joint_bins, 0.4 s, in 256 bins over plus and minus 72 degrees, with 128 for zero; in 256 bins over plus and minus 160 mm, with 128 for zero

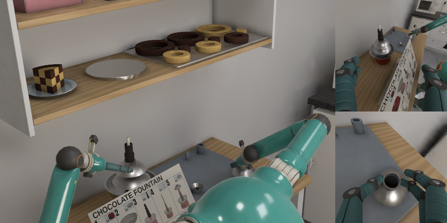R joints 33 104 -54 116 -154 52 2, 443 -589 916, 59 -49 -64, -50 -85 19, 38, tips 0 -25 146, 12 36 147, -12 25 148. L joints 57 71 8 120 -67 83 -90, 385 181 1253, 35 -75 -56, -91 -42 0, 126, tips 0 75 145, 12 -74 147, -12 -74 147. Torso joints 477. Base. Camera -709 924 2002, 67 -62 -40, -69 -72 -4

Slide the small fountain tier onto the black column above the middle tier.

130 133 130 130 135 127 125 48 128 128 128 128 128 128 128 128 128 128 128 128 128 128 128 128 255 128 128 128 128 128 128 128 128 128 128 128 128 128
